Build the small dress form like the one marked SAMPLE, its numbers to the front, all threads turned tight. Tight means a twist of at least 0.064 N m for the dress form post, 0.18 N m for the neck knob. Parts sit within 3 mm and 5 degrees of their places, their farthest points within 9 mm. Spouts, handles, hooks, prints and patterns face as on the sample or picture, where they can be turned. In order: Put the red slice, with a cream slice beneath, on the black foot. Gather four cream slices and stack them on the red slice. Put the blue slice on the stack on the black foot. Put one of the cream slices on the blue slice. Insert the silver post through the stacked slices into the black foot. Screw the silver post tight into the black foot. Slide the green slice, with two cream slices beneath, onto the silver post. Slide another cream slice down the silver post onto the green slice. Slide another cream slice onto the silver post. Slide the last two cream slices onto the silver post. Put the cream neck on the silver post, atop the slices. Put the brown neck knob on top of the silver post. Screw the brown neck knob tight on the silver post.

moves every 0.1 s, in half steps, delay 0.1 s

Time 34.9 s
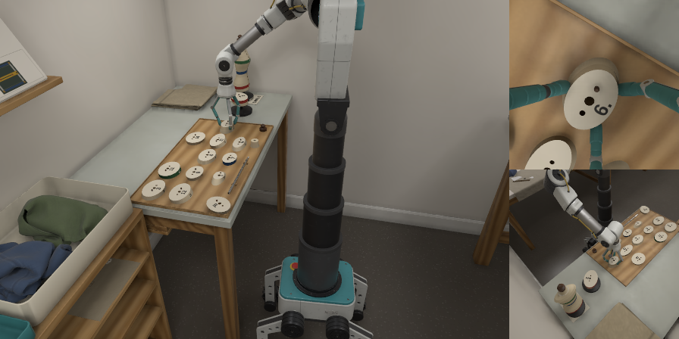C533 R464703662499600500596501472056t500463698i528519698m473518698e535574669

R501452486i480482494m519483494
R494434466t500520496i481483494
R486438437i482483494m518484494
R478460407
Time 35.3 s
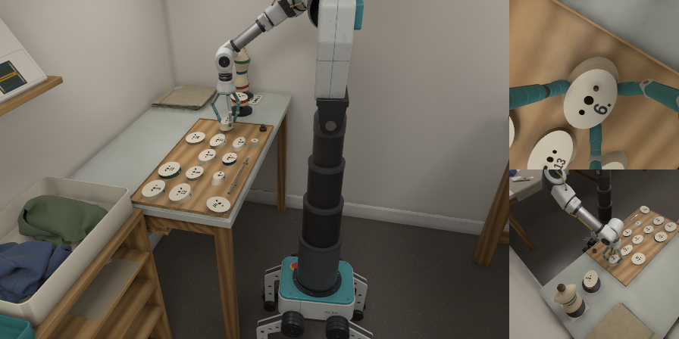C533 R464696660499600500596501472057t500462698i528518699m473518698e537571670

R470480386
R468494374t500519497i483483495m517484495e441512482
R467498372e436514478
R467502370e432516474
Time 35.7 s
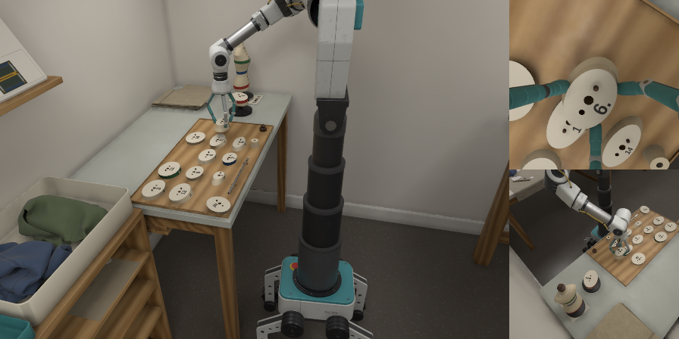C533 R459693642499600500596501472057t500461699i529517699m473517698e529572667

R472502380500502500500m515485495e434518472
R477502397
R483500425
R491498456
